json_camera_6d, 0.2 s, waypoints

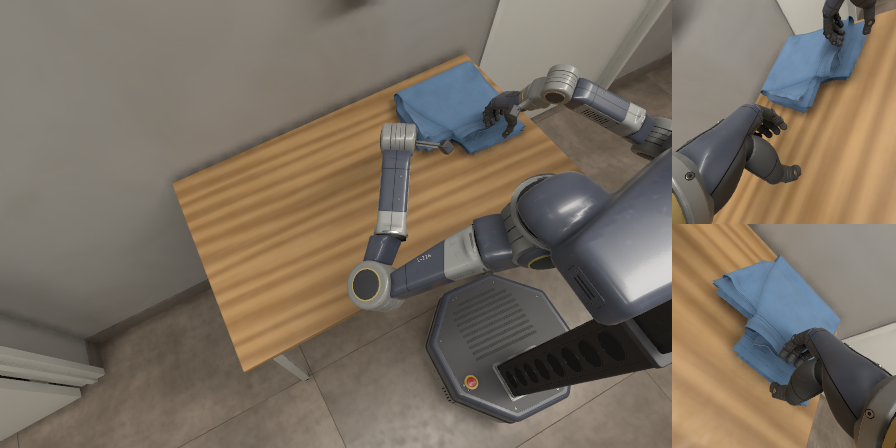R 457 -272 1138, 13 54 83, -55 -66 51, 42, tips 15 19 124, 21 76 125, 4 75 125, -13 73 122, -28 75 109. L 180 -176 1052, 7 45 89, -22 88 -43, 62, tips 15 -8 124, 21 -85 126, 4 -85 126, -13 -86 122, -27 -88 109. Base. Camera 1794, -7 -45 -89
{"right": {"position": [0.457, -0.272, 1.138], "rotation": [-0.824, 0.524, -0.214, -0.552, -0.661, 0.508], "gripper": 0.042, "thumb": [0.015, 0.019, 0.124], "index": [0.021, 0.076, 0.125], "middle": [0.004, 0.075, 0.125], "ring": [-0.013, 0.073, 0.122], "little": [-0.028, 0.075, 0.109]}, "left": {"position": [0.180, -0.176, 1.052], "rotation": [0.974, 0.167, -0.156, -0.219, 0.878, -0.425], "gripper": 0.062, "thumb": [0.015, -0.008, 0.124], "index": [0.021, -0.085, 0.126], "middle": [0.004, -0.085, 0.126], "ring": [-0.013, -0.086, 0.122], "little": [-0.027, -0.088, 0.109]}, "base": [0.000, 0.000, 0.000]}

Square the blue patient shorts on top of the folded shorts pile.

{"right": {"position": [0.450, -0.277, 1.139], "rotation": [-0.834, 0.511, -0.209, -0.544, -0.700, 0.463], "gripper": 0.034, "thumb": [0.015, 0.022, 0.124], "index": [0.021, 0.073, 0.125], "middle": [0.004, 0.074, 0.125], "ring": [-0.013, 0.073, 0.122], "little": [-0.028, 0.075, 0.109]}, "left": {"position": [0.180, -0.176, 1.052], "rotation": [0.974, 0.167, -0.156, -0.219, 0.878, -0.425], "gripper": 0.062, "thumb": [0.015, -0.009, 0.124], "index": [0.021, -0.086, 0.126], "middle": [0.004, -0.086, 0.126], "ring": [-0.013, -0.086, 0.122], "little": [-0.027, -0.087, 0.109]}, "base": [0.000, 0.000, 0.000]}
